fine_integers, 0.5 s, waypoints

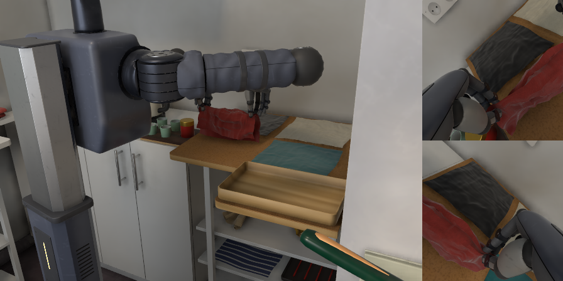R 580 -126 982, -2 5 -100, 95 33 0, 1, tips 15 33 124, 20 47 124, 5 52 124, -13 47 121, -27 49 109. L 540 61 980, 0 -5 -100, -100 0 0, 0, tips 16 -41 123, 22 -55 125, 4 -54 125, -12 -49 122, -27 -51 109. Base. Camera -543 -867 1421, 71 59 -37, 63 -78 -3
58005,-12555,98196,-17965,-25196,-468,106,1474,3327,12402,2016,4695,12440,473,5169,12350,-1280,4736,12129,-2745,4868,10943,53995,6114,97992,21915,-21998,492,0,1601,-4114,12296,2155,-5529,12532,405,-5368,12487,-1240,-4878,12188,-2719,-5117,10944,0,0,0

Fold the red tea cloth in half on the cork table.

54842,-13291,95673,-18104,-25372,-825,57,1673,5014,11808,1990,3816,12119,428,5102,12298,-1278,4802,12126,-2737,4864,10943,50899,5413,95684,22073,-22176,936,0,1614,-5210,11894,2062,-4642,12200,431,-4996,12301,-1240,-4938,12186,-2706,-5115,10944,4,0,-2
